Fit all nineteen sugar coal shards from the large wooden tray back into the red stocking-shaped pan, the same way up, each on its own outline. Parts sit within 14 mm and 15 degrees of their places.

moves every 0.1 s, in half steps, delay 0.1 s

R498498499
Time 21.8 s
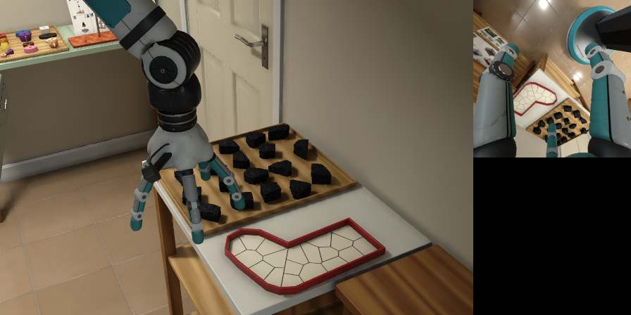C531 R475633434500600500471500596158t500410647i585472647m553573647r447573647l415472647e403499450

B503503500
B510511500
B519523500
B528533500
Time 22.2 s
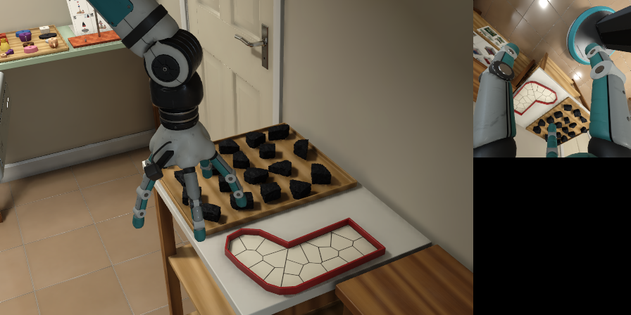C531 R477633438500600500471500596158t500410647i585472647m553573647r447573647l415472647e406499455

B535540499
B538543499
B538543500
B536541500
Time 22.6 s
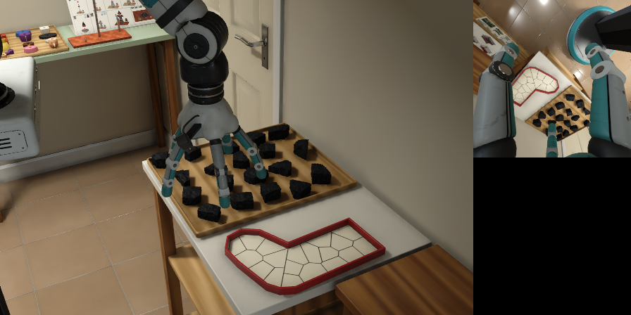C531 R488633462500600500471500596158t500410647i585472647m553573647r447573647l415472647e416499477

B531535499
B524527499
B514516500
hold
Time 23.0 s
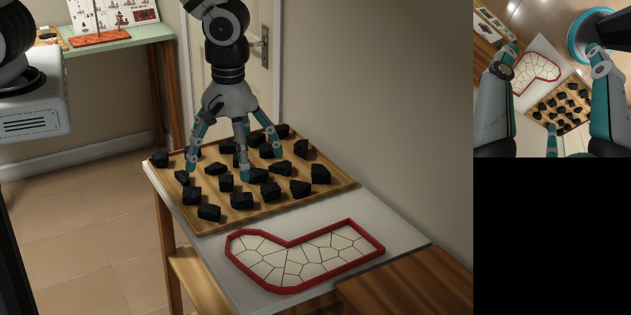C531 R494633477500600499471500596158t500410647i585472647m553573647r447573647l415472647e423499492

hold
hold
hold
hold
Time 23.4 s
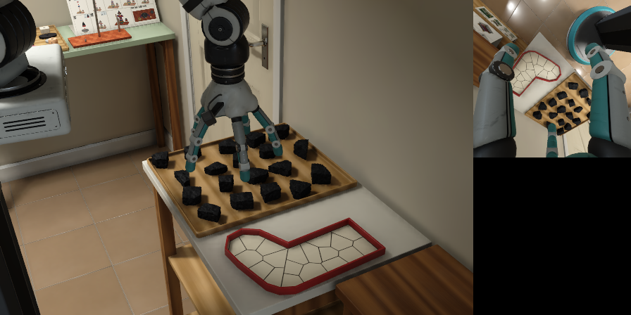C531 R494633476500600500472500596158t500410647i585472647m553573647r447573647l415472647e423499492

hold
hold
hold
hold
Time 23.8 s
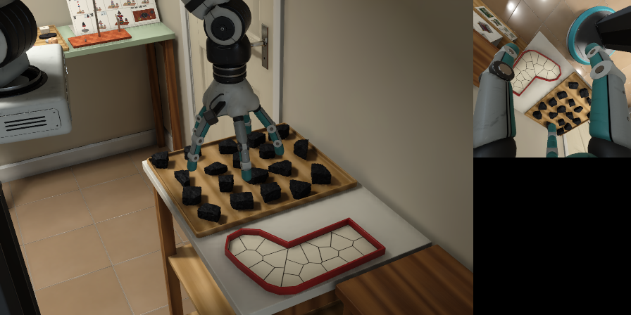C531 R494633476500600500472500596158t500410647i585472647m553573647r447573647l415472647e423499492

R498506499e500508500
R498518499e500520500
R498530499e500532500
R498538499e500540500
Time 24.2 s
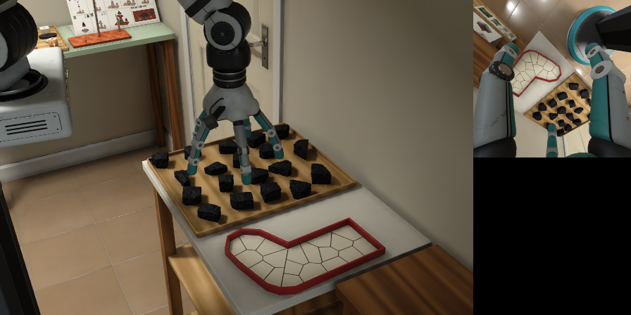C531 R494637476500600500472500596158t500410647i585472647m553573647r447573647l415472647e423503492

R498548499e504544499
R498550499e507544498
R498544499e504542499
R498540499e500540500
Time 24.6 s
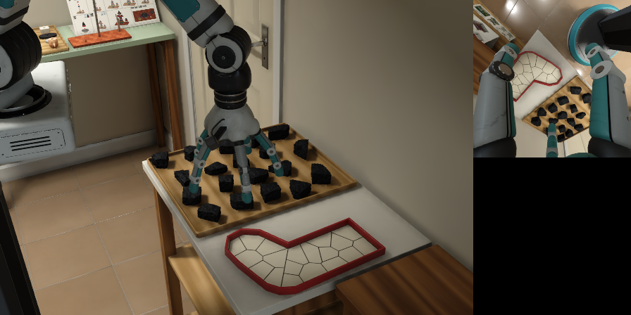C531 R494648476500600500472500596158t500410647i585472647m553573647r447573647l415472647e424513492

R496538499e500540500
R496536499e498538499
R498536499e500540500
R498536499e500540500
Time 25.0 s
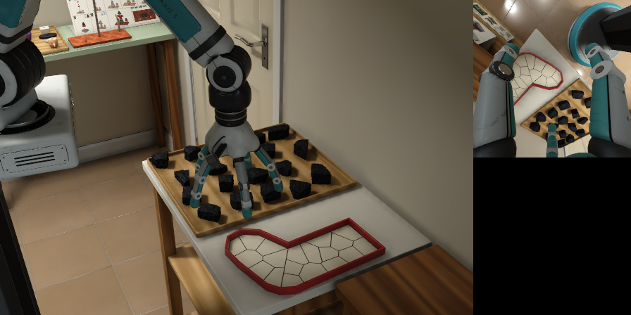C531 R494656476500600500472500596158t500410647i585472647m553573647r447573647l415472647e424521492

R498538499e500540500
R498538499e500540500
R498538499e500540500
R498536499e498540499
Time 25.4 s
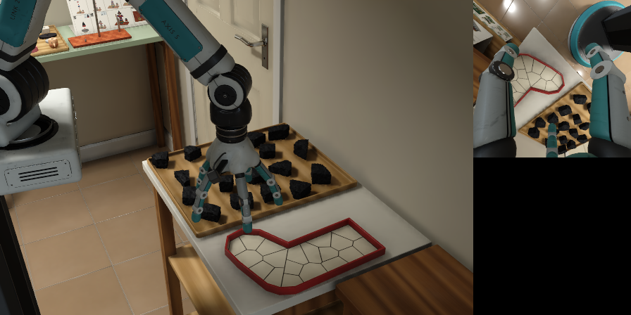C531 R494665476500600500472500596158t500410647i585472647m553573647r447573647l415472647e424530492

R499540498e500542500
R499540498e500542500
R498540499e500542500
R498534499e496540501
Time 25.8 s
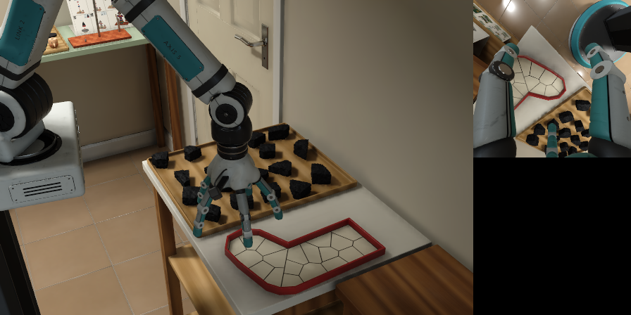C531 R494674476500600500472500596158t500410647i585472647m553573647r447573647l415472647e424539492

R498526499e491536502
R498514499e493522502
hold
R498498499
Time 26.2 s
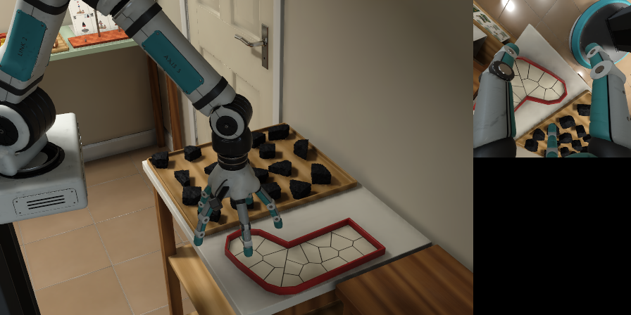C531 R494678476500600500472500596158t500410647i585472647m553573647r447573647l415472647e423544492

hold
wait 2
Ri504499498l496499498
Ri512496494l488496494
Ri513496493l487496493
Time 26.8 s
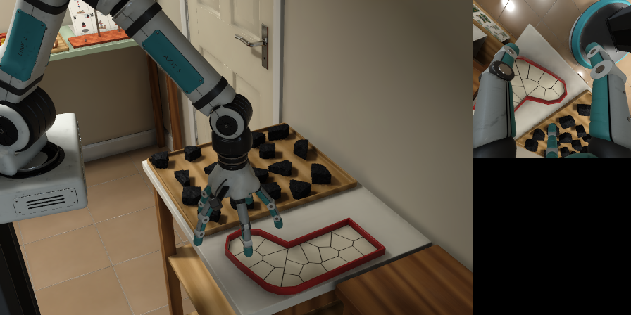C531 R494678476500600500472500596158t500410647i589471645m553573647r447573647l411471645e423544492

Ri517494490l483494490
Ri513496491l487496491
Ri512496491l488496491
Ri509497492l491497492
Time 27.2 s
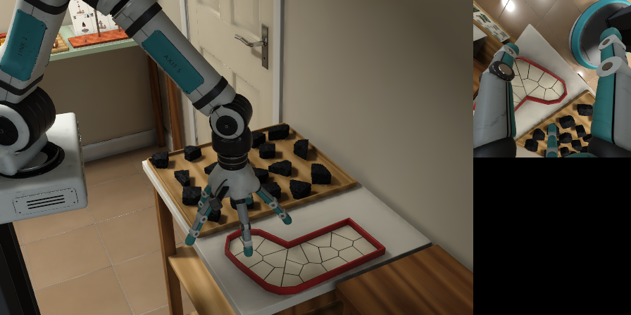C531 R494678476500600500472500596158t500410647i606465634m553573647r447573647l394465634e423544492

hold
hold
R504496501498500499500
R511490505496500501500
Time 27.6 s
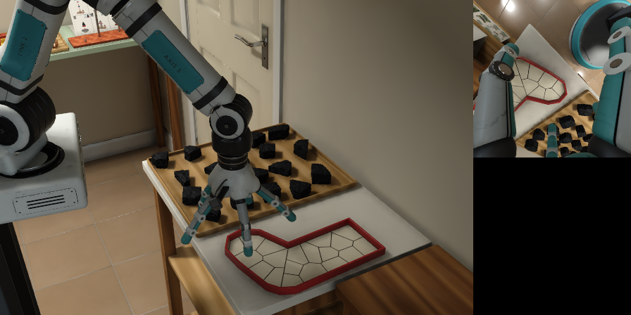C531 R495677476500600499472501596158t500410647i613463629m553573647r447573647l387463629e423544492

R531478514491500504500
R556464523484502506500
R575454530480502507500
R586448535477502509500
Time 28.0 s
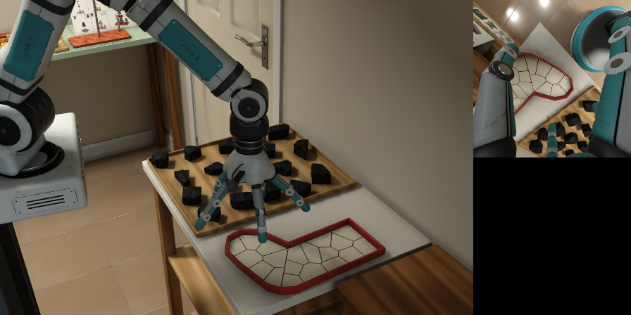C531 R506670480496599488472510596158t500410647i613463629m553573647r447573647l387463629e428547496

R590444536475502508500
R588444535475502508500
R578450533477502509500
R567458528482502508500
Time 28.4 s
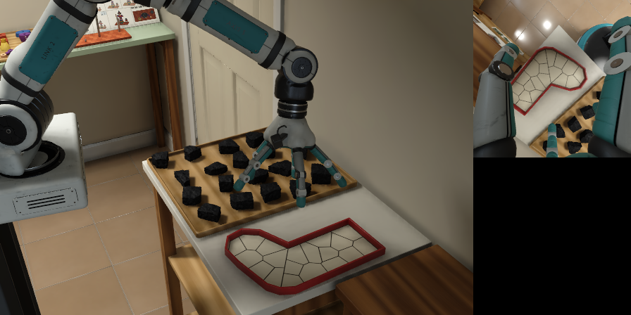C531 R525659488489595471473525593158t500410647i613463629m553573647r447573647l387463629e440555502

R543472517489500503500
R521486507494500500500
R506492502
hold
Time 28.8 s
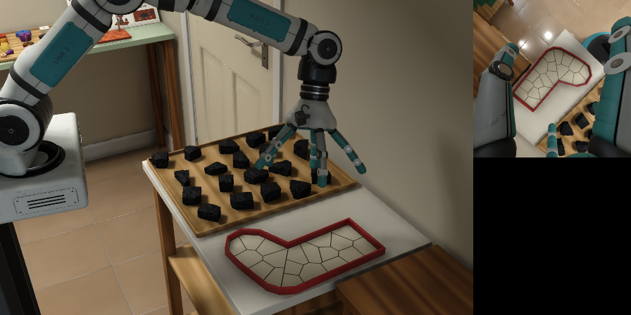C531 R532655490487593465473530591158t500410647i613463629m553573647r447573647l387463629e445559505

hold
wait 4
R497498497
hold
hold
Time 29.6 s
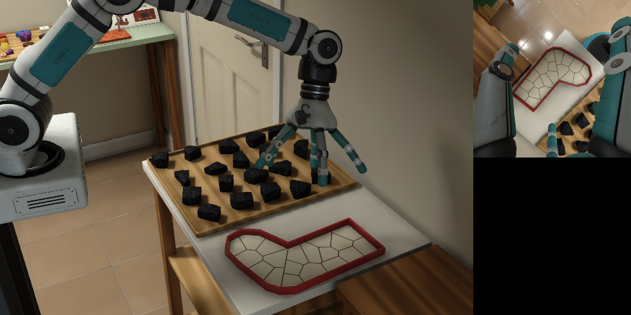C531 R531655490487593465473530591158t500410647i613463629m553573647r447573647l387463629e445559505

hold
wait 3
R496496507500498500500
R491492518500492500500
R482484545500484500500
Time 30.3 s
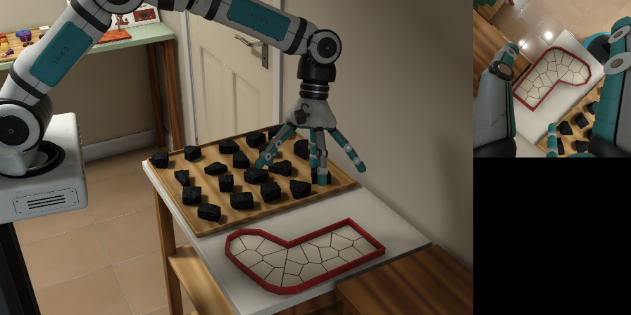C531 R530654493488593465469530590158t500410647i613463629m553573647r447573647l387463629e444558506

R473478574500476500500
R464472598500468500500
R459468609500464500500
R458466613500462500500
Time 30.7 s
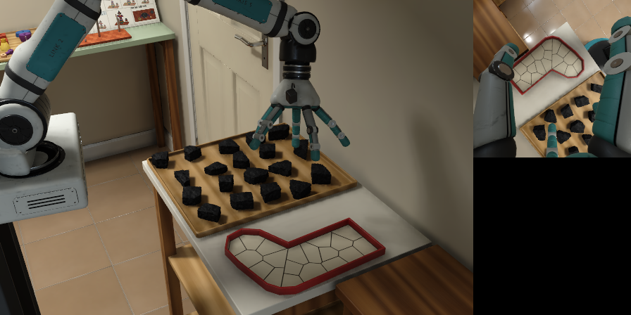C531 R524649512496593462451531581158t500410647i613463629m553573647r447573647l387463629e435552513

R459466611501462502500
R461468612501462502500
R459468611502462501500
R459466611502462501500
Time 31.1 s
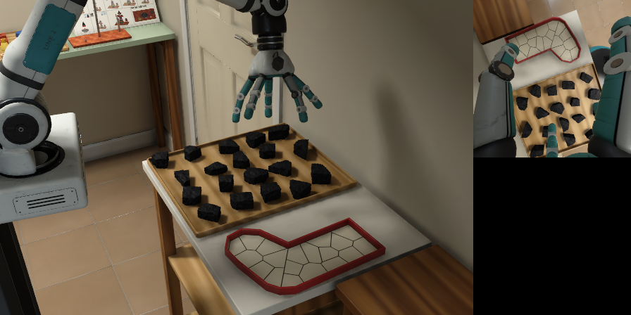C531 R516642537507593463429531563158t500410647i613463629m553573647r447573647l387463629e425548519

R459466609502464501500
R459468609500464500500
R460468607500464500500
R465470596502466501500
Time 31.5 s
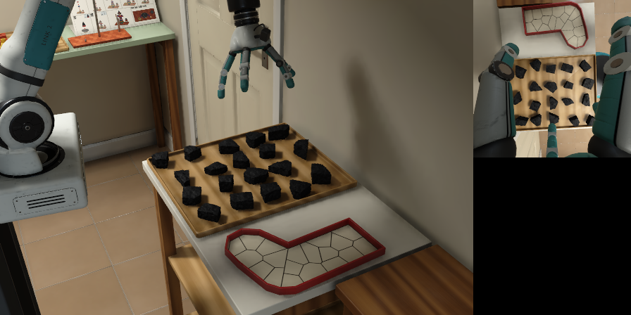C531 R507635562517592466414531541158t500410647i613463629m553573647r447573647l387463629e419546525

R471476579502472501500
R481484549502482501500
R490492524502492501500
R496496507
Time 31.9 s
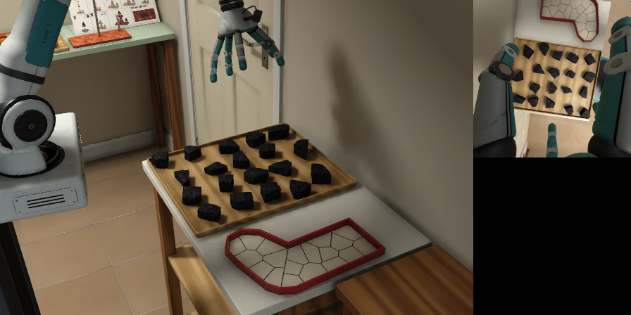C531 R503631575521593469409530528158t500410647i613463629m553573647r447573647l387463629e416546528

hold
R499498496500500500500
hold
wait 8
R497508497502504501500t500504500m498497500r502497500
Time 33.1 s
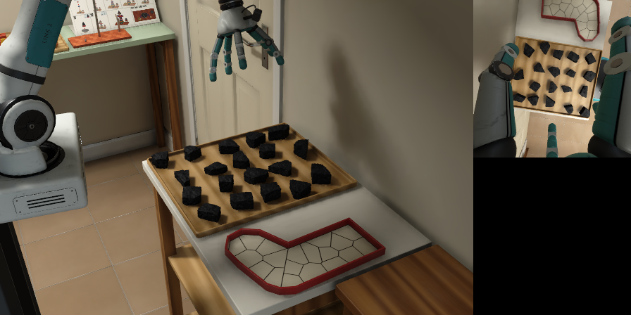C531 R503631575521593469409530528158t500410647i613463629m553573647r447573647l387463629e416546529

R496524499503512503500t500507500m496494500r504494500
R495548503507530504500t500510500m494492500r506492500
R494570507513548505500t500510500m494492500r506492500
R491590510517560506500t500509500m494492500r506492500
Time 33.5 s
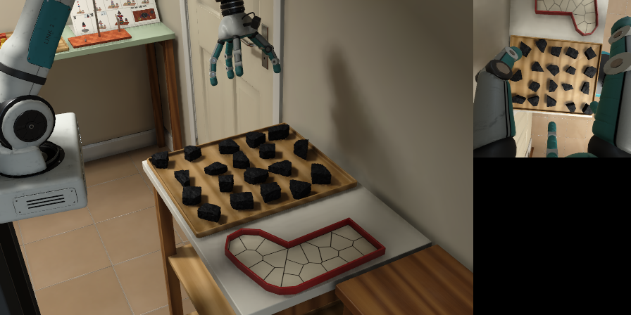C531 R502639576514594470414527544146t500419647i613463629m548565647r452566647l387463629e421549531

R489602510519568505500t500507500m494492500r506492500
R487612509522572502500t500505500m494491500r506491500
R487616511523574498500t500505500m494491500r506491500
R485616511522574495500t500506500m494491500r506491500
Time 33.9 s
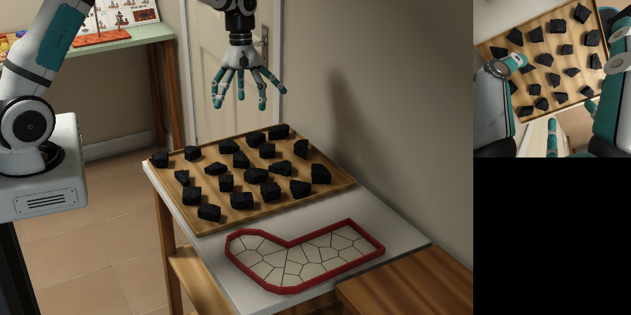C531 R500663579499598481448515584124t500428647i613463629m540556647r460556647l387463629e430556535

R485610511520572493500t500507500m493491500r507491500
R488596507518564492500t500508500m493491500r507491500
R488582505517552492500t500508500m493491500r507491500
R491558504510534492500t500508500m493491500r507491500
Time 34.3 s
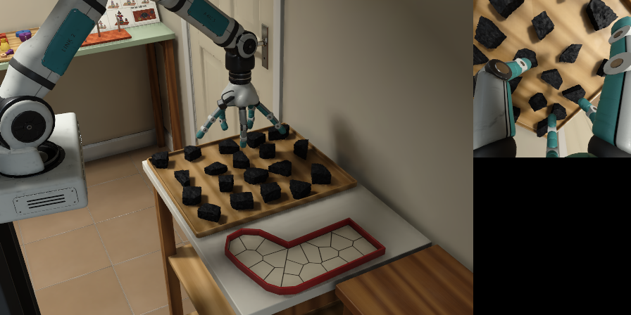C531 R497686582498600496497504600100t500437647i613463629m533545647r467545647l387463629e435561537

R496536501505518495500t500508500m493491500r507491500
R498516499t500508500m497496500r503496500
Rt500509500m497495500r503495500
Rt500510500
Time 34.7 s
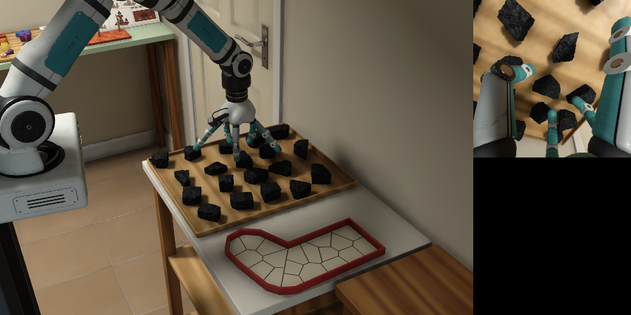C531 R497694583500600500509500600080t500447647i613463629m526537647r474537647l387463629e436562538

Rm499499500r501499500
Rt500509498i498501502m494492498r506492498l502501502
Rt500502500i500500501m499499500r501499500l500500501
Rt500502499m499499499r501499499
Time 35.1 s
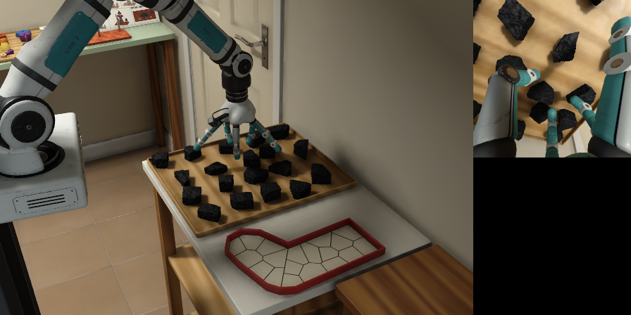C531 R497694583500600500509500600065t500457646i612463629m523532646r477532646l388463629e436562538

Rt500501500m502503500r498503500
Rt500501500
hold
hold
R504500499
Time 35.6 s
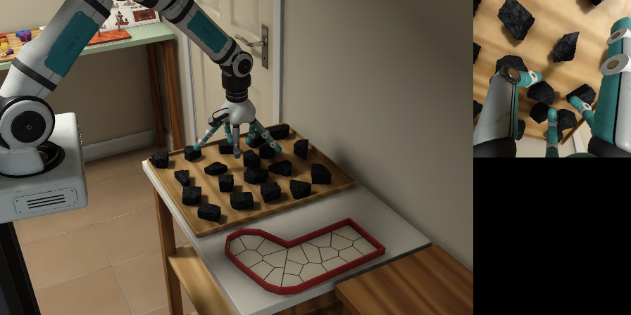C531 R497694583500600500509500600067t500458646i613463629m524534646r476534646l387463629e436562538

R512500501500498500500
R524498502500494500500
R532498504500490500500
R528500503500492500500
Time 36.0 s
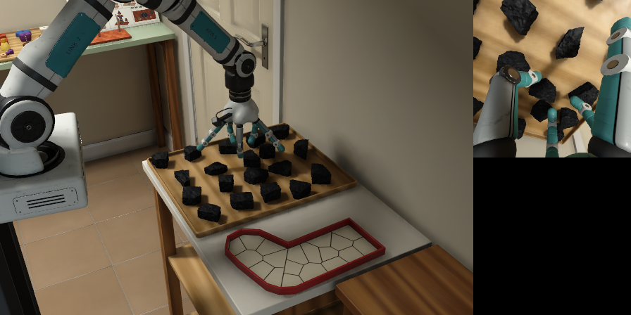C531 R501694583500600500506500600067t500458646i613463629m524534646r476534646l387463629e438565539

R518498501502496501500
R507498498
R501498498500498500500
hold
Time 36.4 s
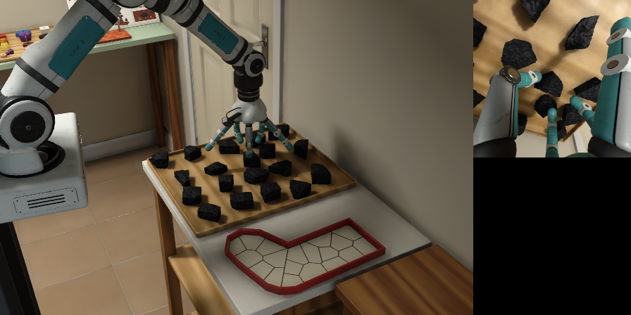C531 R504694584499600500503500600067t500458646i613463629m524534646r476534646l387463629e440566539

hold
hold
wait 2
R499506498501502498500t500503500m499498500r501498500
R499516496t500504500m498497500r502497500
